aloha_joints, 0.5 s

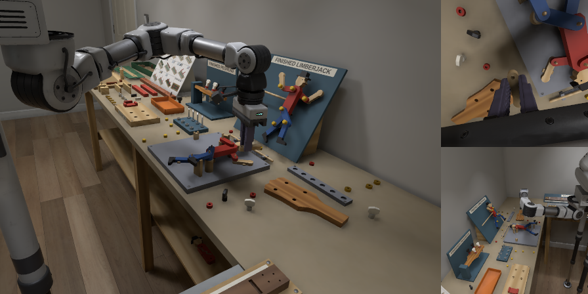R joints -27 102 88 112 78 87 -65, 639 -229 119, 1 0 -100, 33 94 0, 14. Torso joints 637. Base. Camera 122 -712 440, 60 68 -43, 77 -64 5
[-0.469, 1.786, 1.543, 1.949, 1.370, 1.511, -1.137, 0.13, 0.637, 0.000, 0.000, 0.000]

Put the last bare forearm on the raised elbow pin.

[-0.767, 1.802, 1.560, 1.928, 1.357, 1.495, -1.453, 0.00, 0.636, 0.000, 0.000, 0.000]
